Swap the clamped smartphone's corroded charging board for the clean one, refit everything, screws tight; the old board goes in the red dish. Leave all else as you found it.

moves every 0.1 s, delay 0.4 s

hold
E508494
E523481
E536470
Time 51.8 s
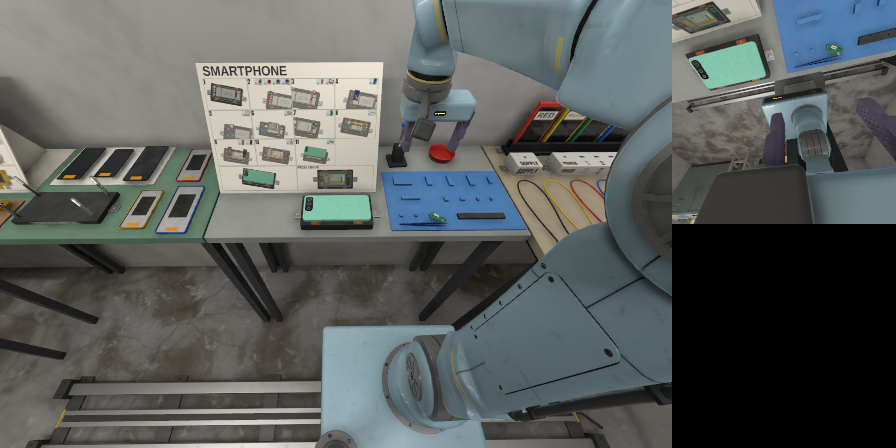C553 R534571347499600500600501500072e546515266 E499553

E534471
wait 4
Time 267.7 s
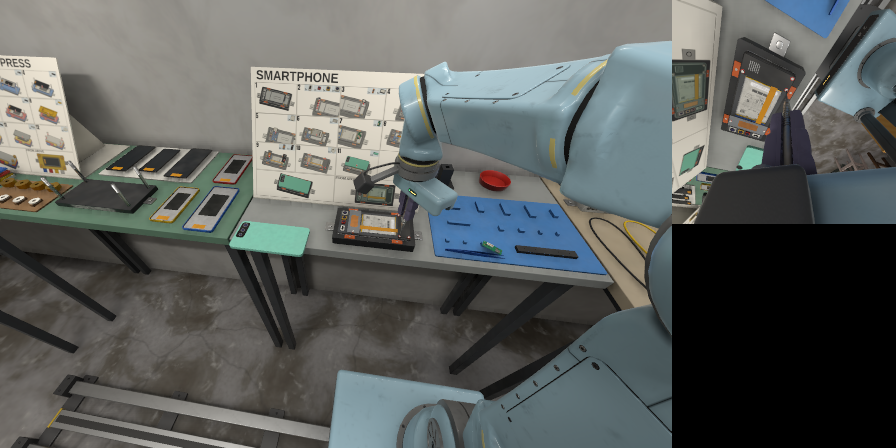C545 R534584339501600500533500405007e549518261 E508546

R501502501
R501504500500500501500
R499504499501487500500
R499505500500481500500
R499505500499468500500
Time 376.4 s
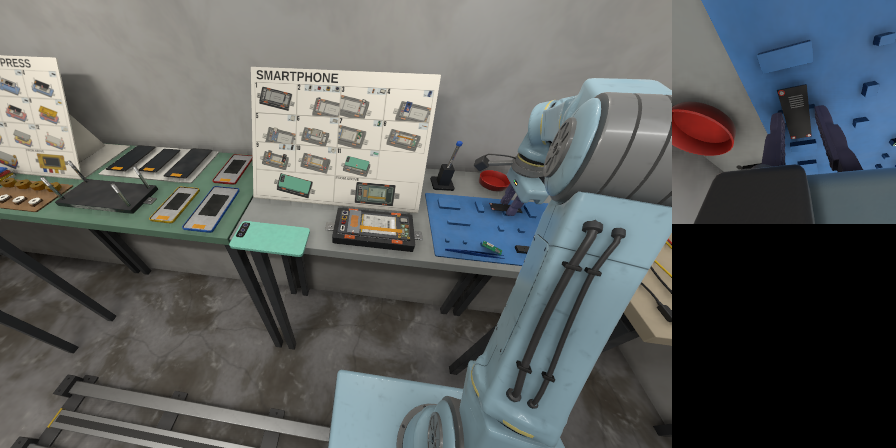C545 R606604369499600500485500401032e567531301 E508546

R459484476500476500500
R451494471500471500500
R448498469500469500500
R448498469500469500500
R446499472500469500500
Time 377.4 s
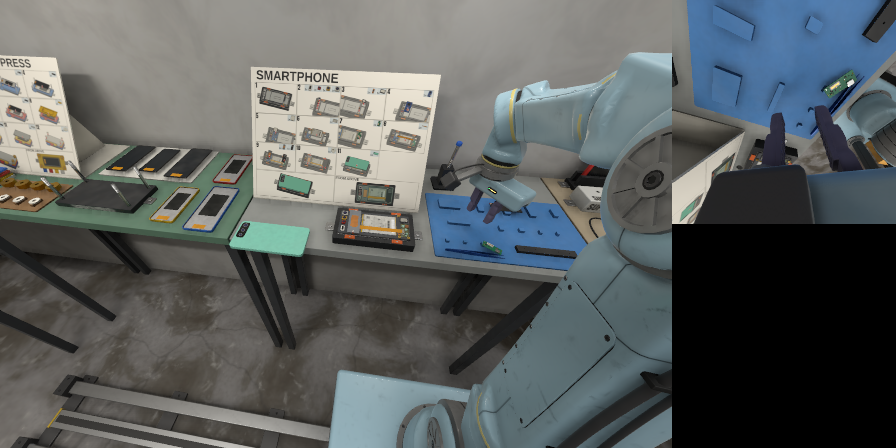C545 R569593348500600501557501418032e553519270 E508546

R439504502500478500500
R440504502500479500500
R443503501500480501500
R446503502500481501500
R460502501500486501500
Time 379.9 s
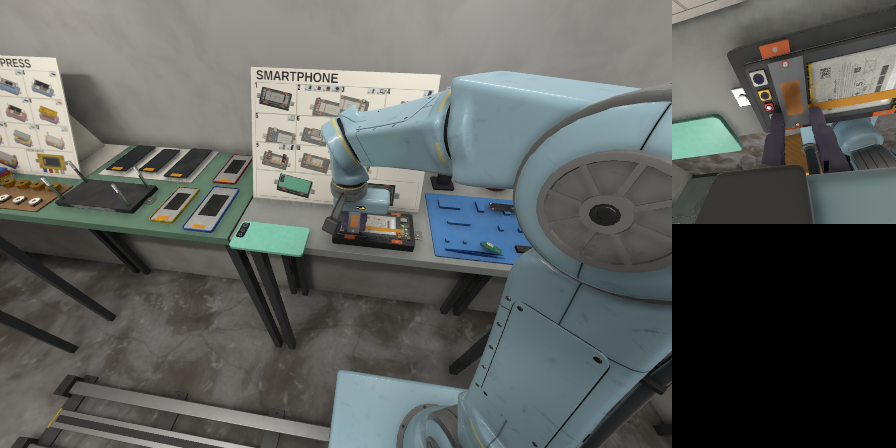C545 R507600345500600500599500486026e543521278 E508546

hold
hold
R500502500
hold
hold
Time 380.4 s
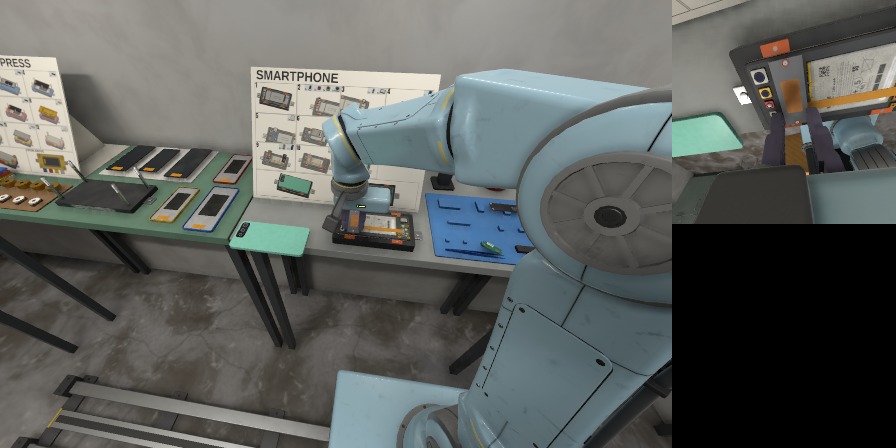C545 R507599345500600500599500486023e543521277 E508546

R499498500500500500510
R499497500
hold
hold
R500503500
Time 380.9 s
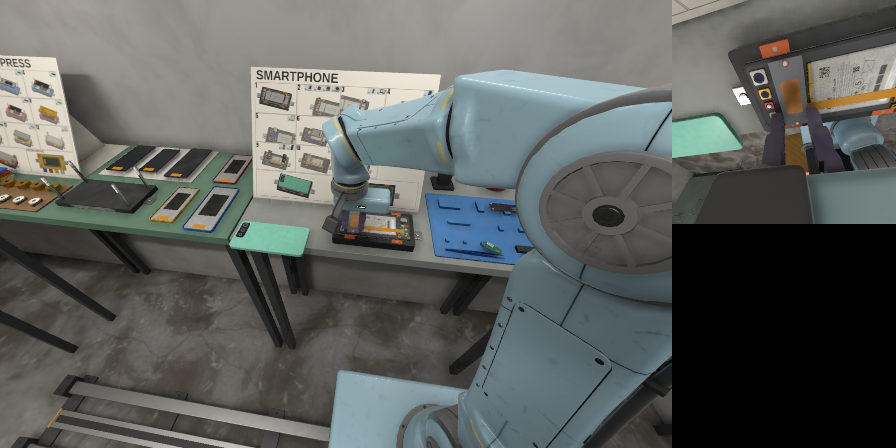C545 R507599345500600500599500486023e543521277 E508546

R500506500
hold
R501501500
R501501500500500500488
hold
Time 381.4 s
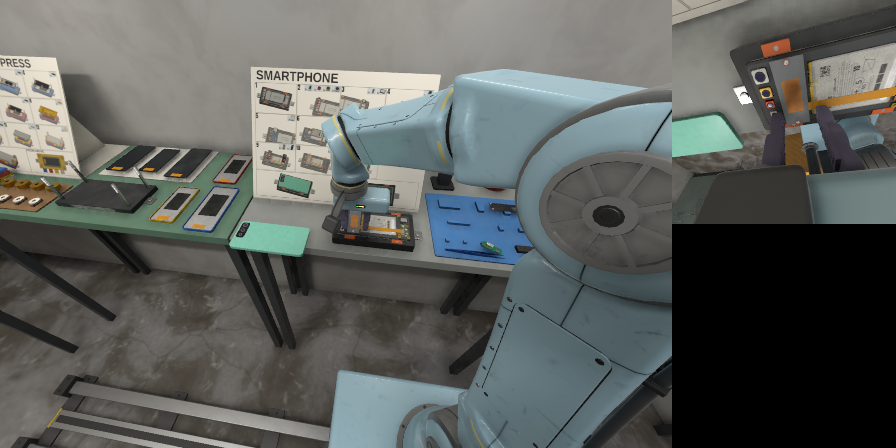C545 R507599345500600500599500486033e543521277 E508546

hold
hold
hold
hold
R500498500500500500494
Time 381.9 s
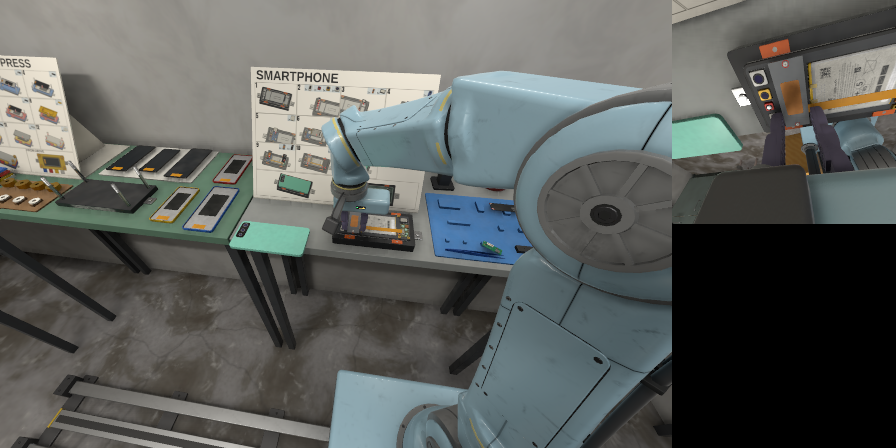C545 R507600345500600500599500486025e543521278 E508546

R500496500
R500496500
hold
hold
hold
hold
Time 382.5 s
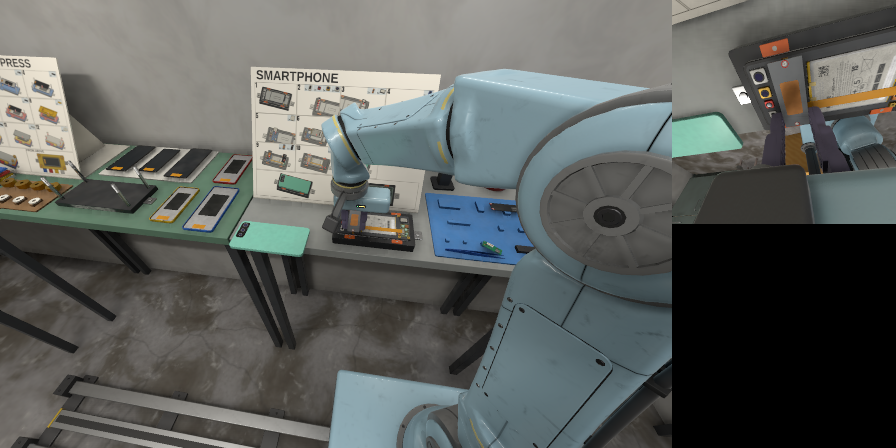C545 R507599345500600500599500486025e543521277 E508546

hold
R501491500
R506483500
R525485499
R543492499
R554496499
R559498499
R560499498
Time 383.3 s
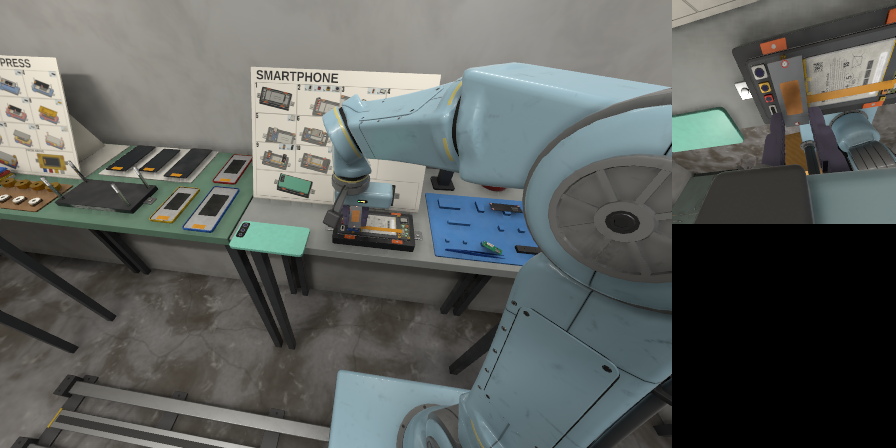C545 R508595345500600500599500486025e544520276 E508546

R560500498
R559500502
R558500509
R550501524
R540503538
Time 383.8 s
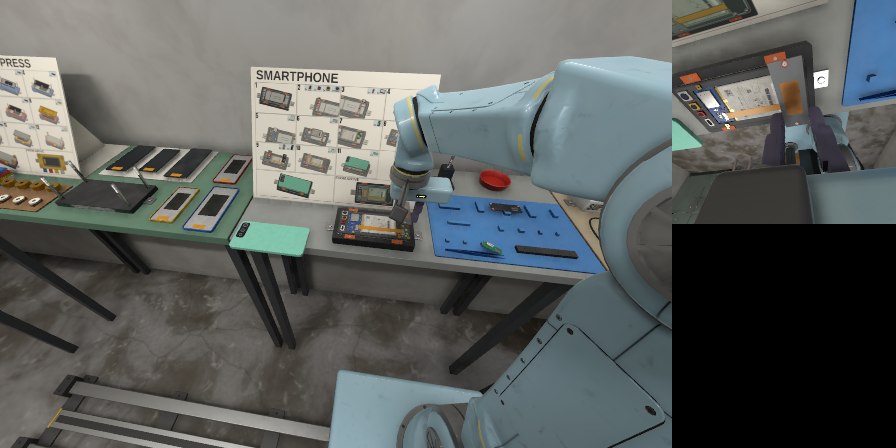C545 R537592344500600500599500486025e549518267 E508546

R527508545
R516512544500501500500
R507517530
R502519514
R500512505
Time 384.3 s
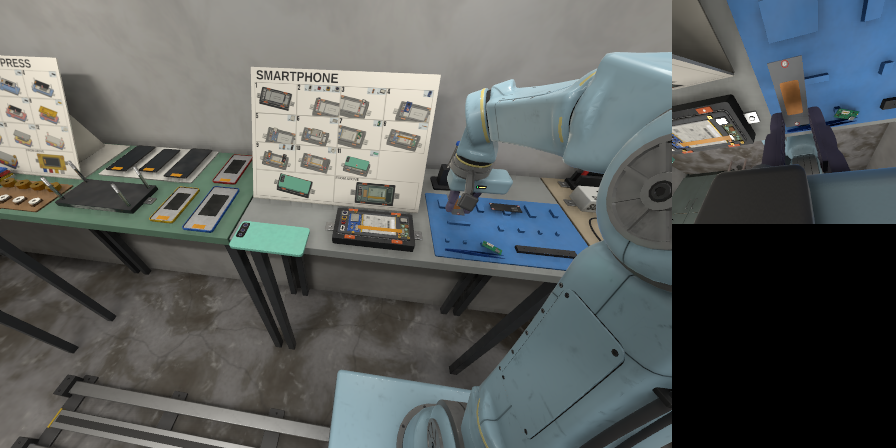C545 R567593356500600500599500486025e555521281 E508546

hold
hold
hold
hold
R499500500
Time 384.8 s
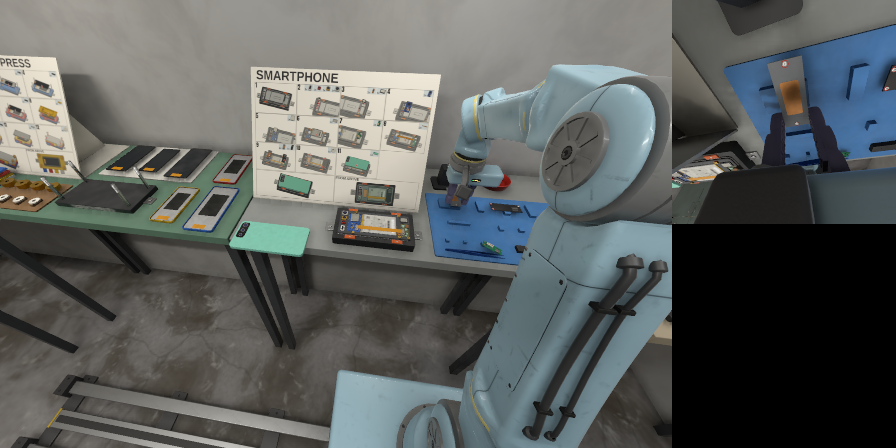C545 R570601367500600500599500485025e557525291 E508546

R498500500
hold
hold
hold
R501507499
R502512499500500500508
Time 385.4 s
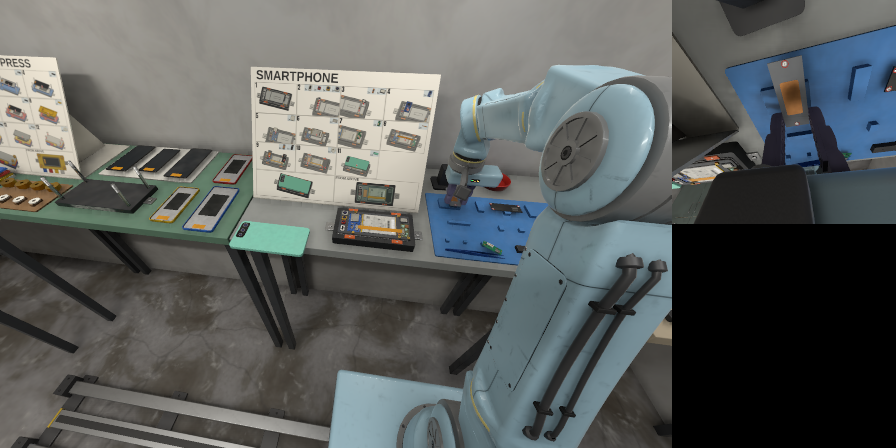C545 R570601367500600500599500485025e556525291 E508546

R501509500
R500502500500500500510
hold
hold
hold
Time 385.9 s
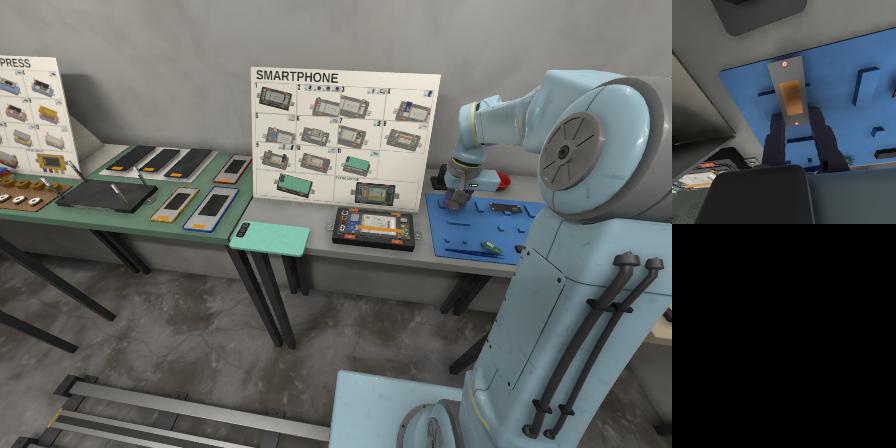C545 R570604367500600500599500485025e557525292 E508546

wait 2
R499490500
R498479498500502500496
R496474486500510500500
R493476473500520500500
R491483463500528499500
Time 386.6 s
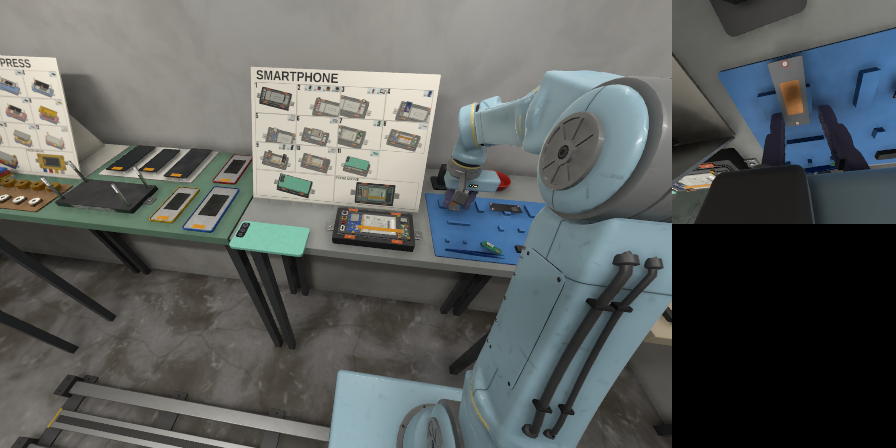C545 R570603367500600500599500485035e557525292 E508546

R489492460500532499487
R486498465501534499500
R481500473501535498500
R476502484501533497500
R473504493502532496500
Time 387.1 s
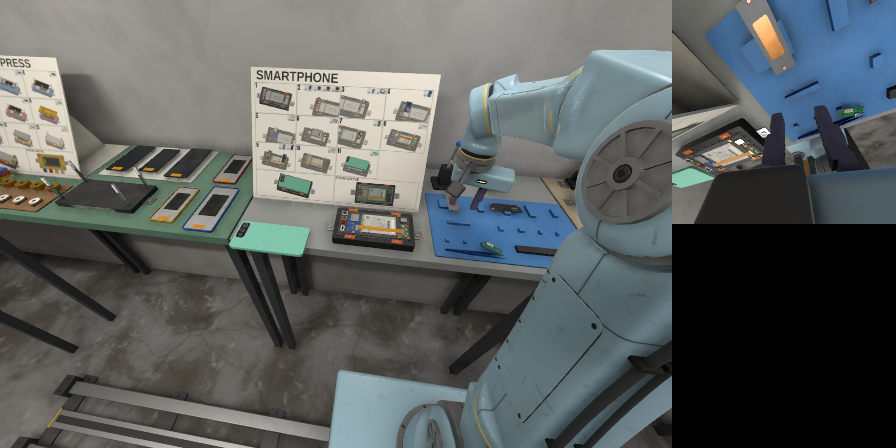C545 R567592354501600500589500453029e554521279 E508546

R471505498502532495500
R470505500502532494500
R470505501502532494500
R471505501502531495500
R477504500502524496500
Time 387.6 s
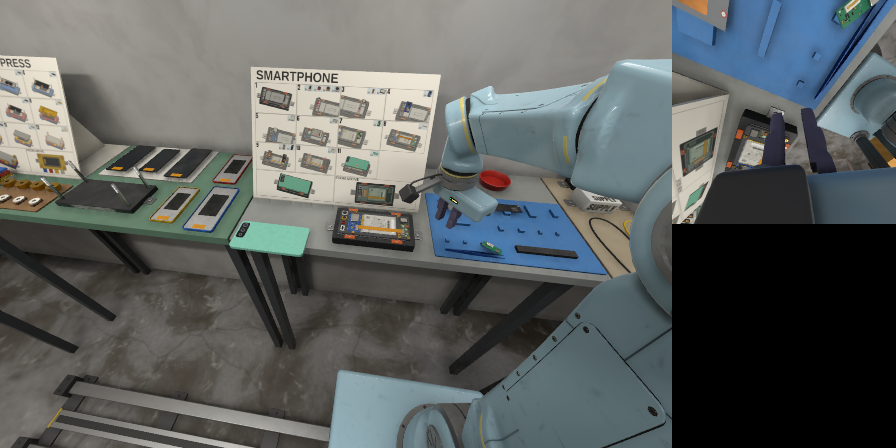C545 R553593344508600502538498407018e551518266 E508546

R484503500501517497500
R492502500501510499500
hold
R500500499500500500500
hold
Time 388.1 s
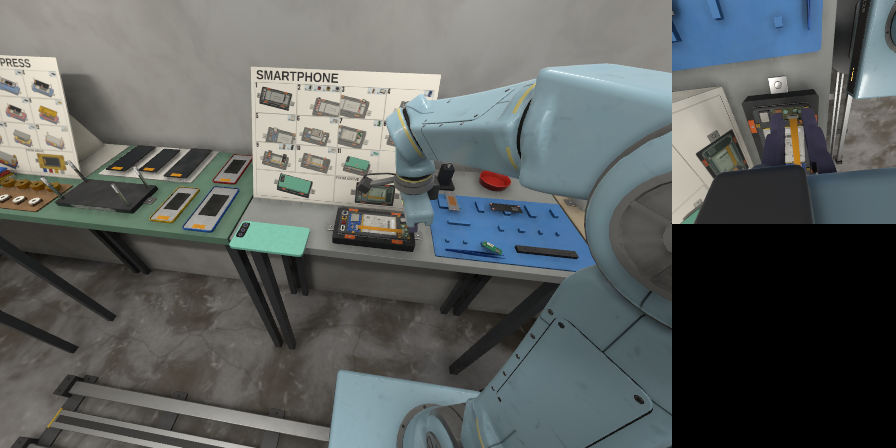C545 R540595344517599498492500400018e548519269 E508546

hold
R500503500
R499508500
R499510500
R500510500
R500507499
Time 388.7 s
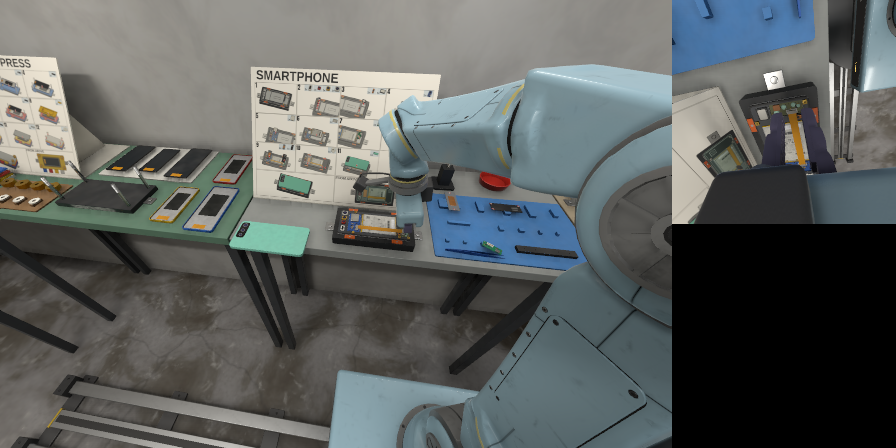C545 R539596344517598498486500401018e548519271 E508546

hold
R500501499
R500501499500500500482
hold
hold
